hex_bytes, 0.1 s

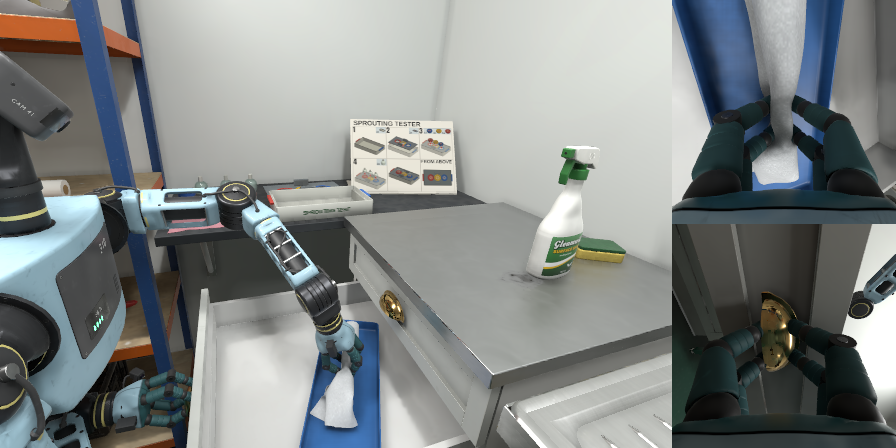R -285 595 499, 95 7 32, 7 -100 2, 12, tips 19 -19 130, 19 10 129, -19 10 129, -19 -18 130. L 44 589 579, 33 94 10, 94 -31 -13, 3, tips 19 8 130, 19 -11 131, -19 -10 131, -19 7 131. Base. Camera 1254, 1 38 93, 100 -3 0

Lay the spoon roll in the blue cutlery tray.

800800800800800800FEB8008008008008008008008008008008008007F97BA835800800800FFF800800800800800800800800800800800800800800800
